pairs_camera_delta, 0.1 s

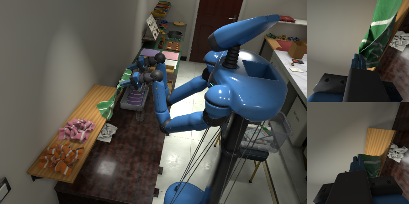R -164 -234 1590, -93 23 29, 37 66 66, 2. L -185 -106 1396, -92 18 35, 36 74 56, 3. Base. Camera 1247, 7 -82 -57

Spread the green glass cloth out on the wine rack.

R: position x=+13 y=-5 z=-4 rotation rx=-3.1 ry=+0.1 rz=+3.7 grip=+3 | L: position x=+5 y=-6 z=-5 rotation rx=-2.6 ry=-1.4 rz=+2.6 grip=-3 | base forward=+0 left=+0 turn_left=+0.0
